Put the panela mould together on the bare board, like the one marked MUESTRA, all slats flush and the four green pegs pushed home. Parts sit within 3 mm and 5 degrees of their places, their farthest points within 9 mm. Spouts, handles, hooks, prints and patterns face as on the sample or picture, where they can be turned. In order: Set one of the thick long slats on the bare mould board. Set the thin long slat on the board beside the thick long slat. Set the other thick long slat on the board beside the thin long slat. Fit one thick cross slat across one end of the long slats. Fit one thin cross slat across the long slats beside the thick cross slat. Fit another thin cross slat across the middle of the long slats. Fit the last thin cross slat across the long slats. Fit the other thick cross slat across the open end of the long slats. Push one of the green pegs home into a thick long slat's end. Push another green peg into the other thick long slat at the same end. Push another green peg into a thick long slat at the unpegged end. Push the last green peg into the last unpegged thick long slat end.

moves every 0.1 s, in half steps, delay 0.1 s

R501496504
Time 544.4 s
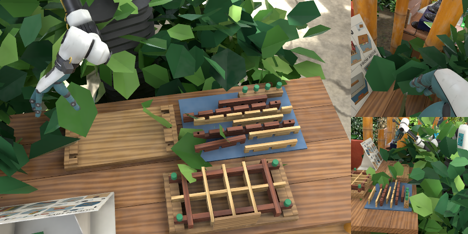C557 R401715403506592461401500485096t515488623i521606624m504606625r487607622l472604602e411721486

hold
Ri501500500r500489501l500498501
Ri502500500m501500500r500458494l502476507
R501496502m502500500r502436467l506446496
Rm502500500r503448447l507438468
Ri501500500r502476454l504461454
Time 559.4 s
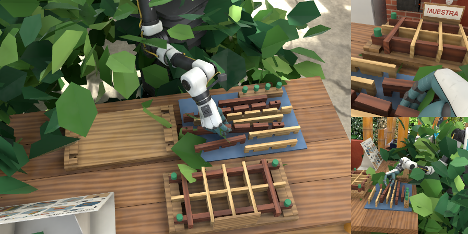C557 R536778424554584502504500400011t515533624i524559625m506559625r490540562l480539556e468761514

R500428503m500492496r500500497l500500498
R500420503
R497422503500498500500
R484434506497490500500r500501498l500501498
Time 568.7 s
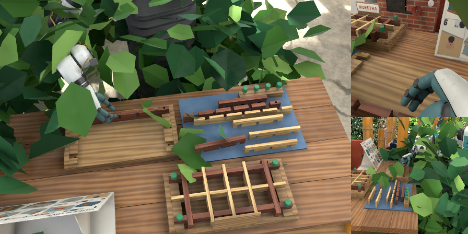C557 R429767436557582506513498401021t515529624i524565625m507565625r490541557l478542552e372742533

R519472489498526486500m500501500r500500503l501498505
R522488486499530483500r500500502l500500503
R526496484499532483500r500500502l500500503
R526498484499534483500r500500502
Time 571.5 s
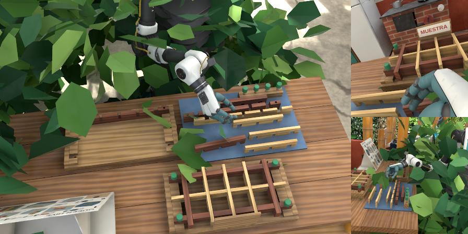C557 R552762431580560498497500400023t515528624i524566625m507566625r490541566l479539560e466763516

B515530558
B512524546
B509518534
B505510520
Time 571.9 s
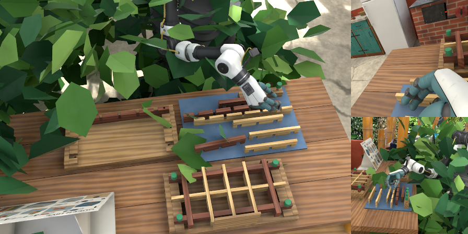C557 R584761443580560509512500401023t515528624i524566625m507566625r490541566l479539560e486762514

hold
hold
hold
hold
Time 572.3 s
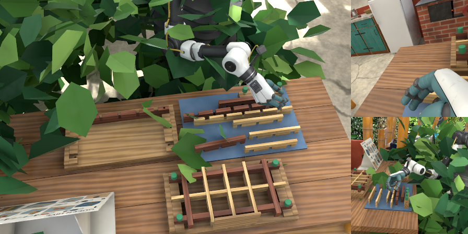C557 R586761444580560510513500401023t515528624i524566625m507566625r490541566l479539560e488762514

hold
hold
hold
hold
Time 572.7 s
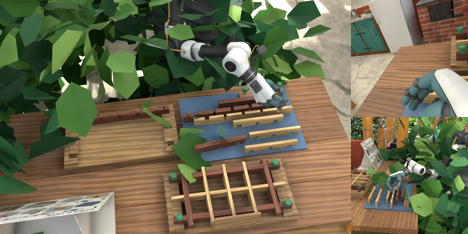C557 R587761444580560510513500401023t515528624i524566625m507566625r490541566l479539560e489763515

hold
R508504504498500510500t500501500m500499500
R518510503497500521500t500506499i499497499m500497499l500500499
R528516502496500529500t500502500i500497500m500498500l500499500
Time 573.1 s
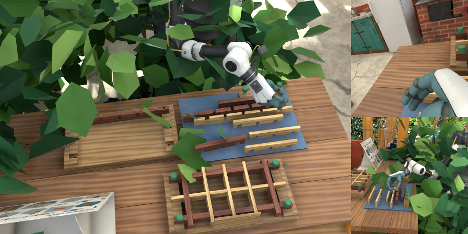C557 R588763444576564510513500401021t515529624i524566625m507565625r490541566l479539560e493763516

R530520501494500534500t500505499i499497500m500497499l500500499
R530522501496500535500t500499501i500500501m500500501l500500501
R528524502496500535500t500505499i500499499m500497499l500500499
R525530505496500532500t500498500i500501500m500501500l500500501
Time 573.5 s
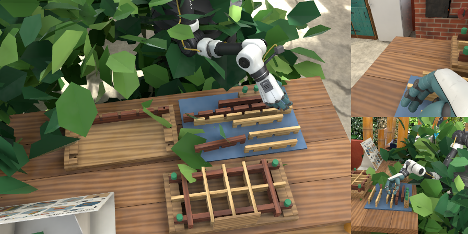C557 R593768444559580508513500401016t515532624i523563625m507563625r490541566l479539559e510763518

R519536505497500524500t500498500
R511538504498500513500i500501501
R503536500
R498532501
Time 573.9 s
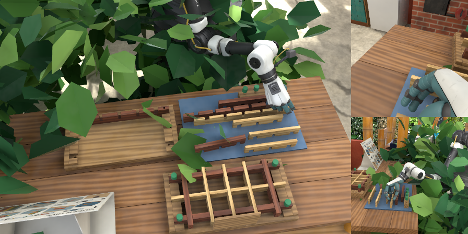C557 R595776444550587507513500401019t515530624i524564626m507564625r490541566l479539560e516762521

R498524501
R500512503
hold
hold
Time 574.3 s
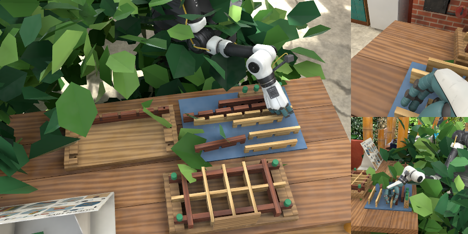C557 R595780444550586506513500401019t515530624i524564626m507564625r490541566l479539560e515763522

hold
Rt500504501i500494500m500496501
hold
Rt500504500i500494499m500495500
Rt500506500i500494500m500494500
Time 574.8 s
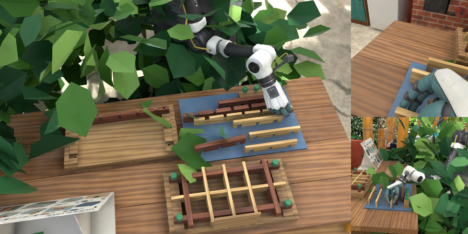C557 R595780444550586507513500401011t515534625i524558626m507560626r490541566l479539560e515763522

Rt500506500i500494500m500494500
Rt500501500i500500499m500494500
Rt500506498i499497499m500498499l500500499
Rt501514495i498494498m499495497r500500498l500500498
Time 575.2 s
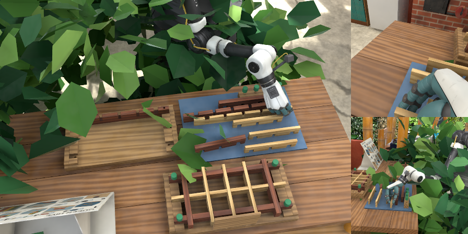C557 R595780444550586506513500401007t515534625i524557625m507556626r490541566l479539560e515763522

Rt502522492i498490497m499493495r500500497l501500497
Rt502522492i498489496m499491495
Rt502522492i498488496m499490495r500500497l501501497
Ri498488495r500500497
R508496504l500500498
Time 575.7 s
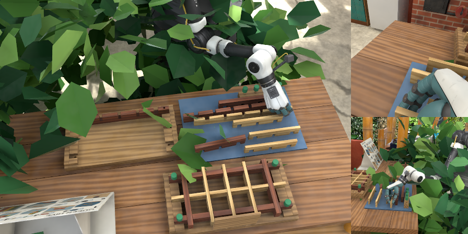C557 R595780444550586507513500401005t515536625i524556626m506556625r490541562l479540556e515763522

R524494506r500500497l500500498
R541492508
R550492510i497489496r500501497l500501498
R553496510
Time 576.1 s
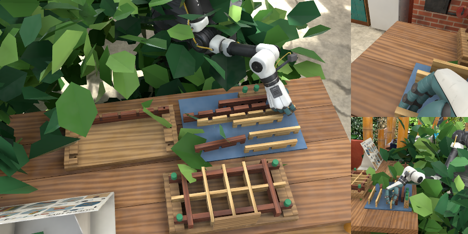C557 R600780445550586507513500401005t515536625i524555626m506556625r490541559l479540554e522761523

R555496509
R555496509r499501498l500501498
R553496510
R553496510
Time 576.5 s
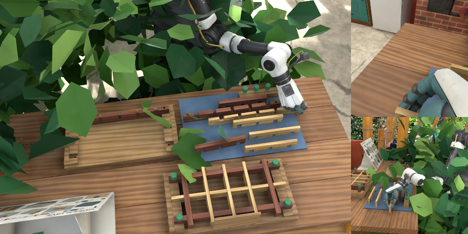C557 R611780446550586507513500401005t515536625i524555626m506556625r490542557l478541552e531758524

R553494510
R553494507
R553496510
R552496509
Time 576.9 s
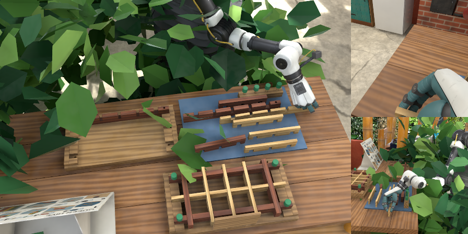C557 R622780447550586507513500401005t515536625i524555626m506556625r490542556l478541551e539753525

R553496510
R549496508
R542500509
R526500507
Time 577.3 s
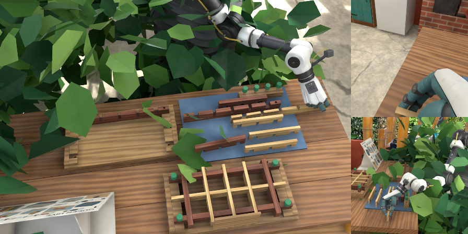C557 R632780449550586507513500401005t515536625i524555626m506556625r490542556l478541551e546748524

hold
hold
hold
hold
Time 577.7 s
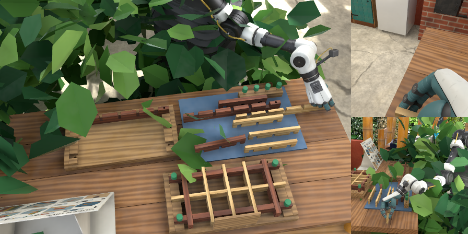C557 R635780449550586507513500401005t515536625i524555626m506556625r490542556l478541551e547747524

hold
hold
R498498501
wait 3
Rt501511497i499494498m500495498
Rt499500500i500499500m500499500
Rt500498500i500502500m500502500
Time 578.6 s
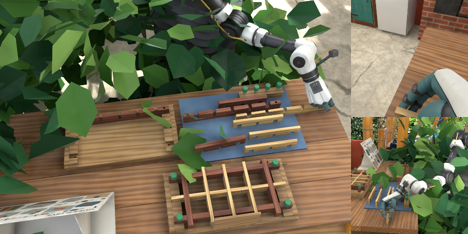C557 R635780449550586507513500401006t515535625i524556626m506556626r490542556l478541551e547747524

Rt500496500i500504500m500504500
Rt500494499i500510499m500508499r500499502l500499501
Ri500508499r500499506l501497503
Rt500498500i500504500m500504500r500500505l501498505
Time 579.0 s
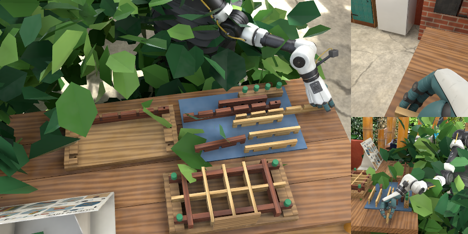C557 R635780449550586507513500401016t515530625i524562626m506562625r490541557l478541552e547747524

Rr500499503l500499503
R491496502i500499500r500500502l500500502
R476496499r500500502l500500502
R463496497r500500502
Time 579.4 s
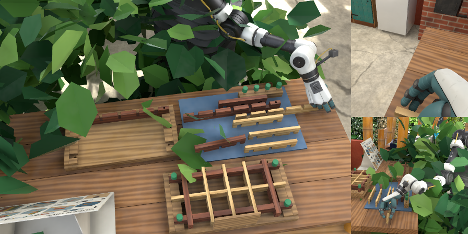C557 R634780449550587507513500401020t515529625i524564625m506564625r490541562l478539556e546748524

R456496495500498500500r500500502l501500502
R455496496t500501499r500500502l501500502
R455496496r500500502
R456496495l500500502
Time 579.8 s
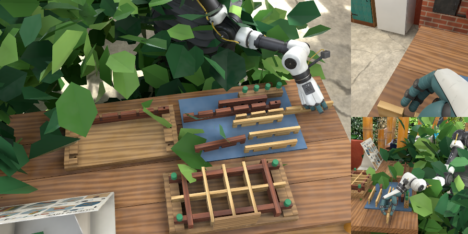C557 R625780448550586507514500401019t515530625i524564625m506564625r490541564l479539558e540753524

R456496495r500499501
R455496496
R455494496
R455496496498498501500
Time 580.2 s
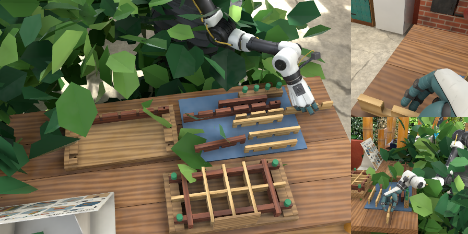C557 R616780446550586507514500401019t515530624i524564625m506564625r490540566l478539560e533757524

R456496495
R455496493
R455498496
R455496496
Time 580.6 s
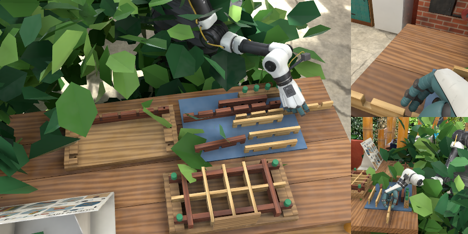C557 R607780445549587507515499401019t515530624i524564625m506564625r490540566l478539560e526760523

R455496496
R456496495501498502500
R465496496
R475496498
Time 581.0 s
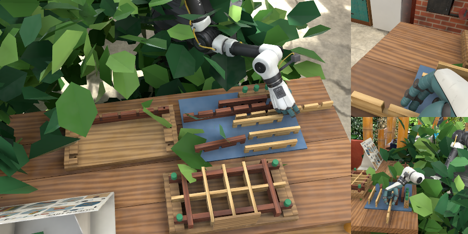C557 R599780444549587508515500401019t515530624i524564625m506564625r490540566l478539560e518762521

hold
hold
hold
hold
hold
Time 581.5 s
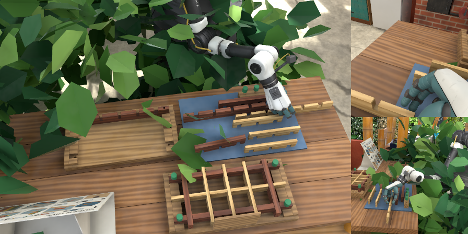C557 R597780443549587508516500401019t515530624i524564625m506564625r490540566l478539560e517762521

hold
hold
R500494503
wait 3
Rt500504500i500496500m500495500
hold
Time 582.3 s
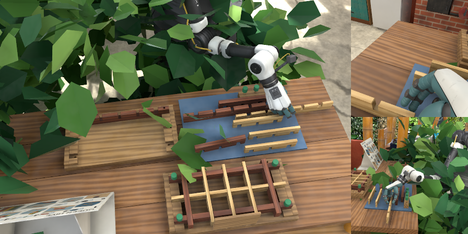C557 R597780443549587508516500401017t515531624i524563625m506563626r490540566l478539560e517762521

Ri500495500m500495500
Rt500503500i500495500m500494500
Rt500503500i500495500m500495500
Rt500501500i500495500m500494500
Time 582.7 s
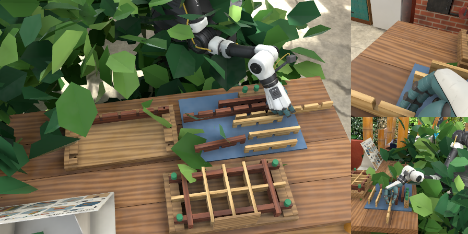C557 R597780443549587508516500401008t515534624i524557626m506557626r490540566l478539560e517762521

R500498503i500499500m500498499
Rt501508498i499497499m500496498r500500499l500500499
Rt502516495i498495497m500494496r500500497l501500497
Rt502520493i498492497m499491496
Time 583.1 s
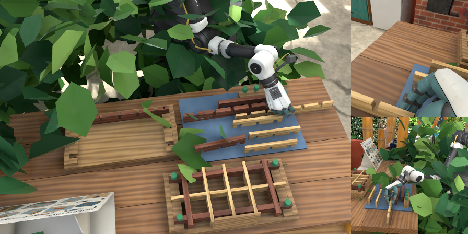C557 R597780443549587508516500401006t515535624i524556625m506556626r490540565l478539559e517762521

R500494503m499491495r500500497l501501497
R500478503i499491497m499490495r500500497l501501497
R500456503
R500434503r500500497l500500498
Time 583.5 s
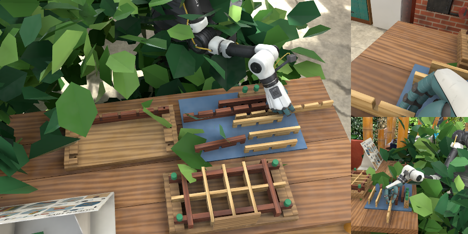C557 R597777443549587508516500401005t515536624i524556625m506556626r490540561l479540555e517762520

R500422503r500501497l500500498
R498418501
R492420499500498500500r500501498l500501498
R467438489501490502500
